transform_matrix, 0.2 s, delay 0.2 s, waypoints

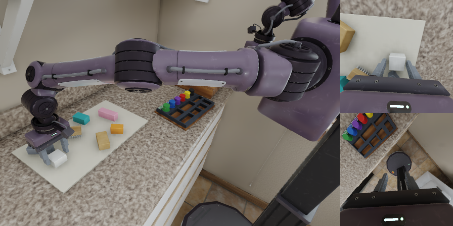R 268 -78 291, 0 0 -100, -39 -92 0, 48. L 496 617 39, 0 0 -100, -31 95 0, 56. Base. Camera -37 670 577, 56 -59 -59, -65 -75 13
right matrix: 0.920 -0.393 0.001 0.268 -0.393 -0.920 -0.004 -0.078 0.003 0.003 -1.000 0.291; gripper: 0.048
left matrix: -0.951 -0.308 -0.002 0.496 -0.308 0.951 0.002 0.617 0.001 0.002 -1.000 0.039; gripper: 0.056
base: 0.000 0.000 0.000

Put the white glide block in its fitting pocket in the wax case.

right matrix: 0.923 -0.384 -0.005 0.268 -0.384 -0.923 -0.006 -0.079 -0.002 0.007 -1.000 0.291
left matrix: -0.951 -0.308 -0.001 0.495 -0.308 0.951 0.002 0.616 0.000 0.002 -1.000 0.040; gripper: 0.016
base: 0.000 -0.001 0.001
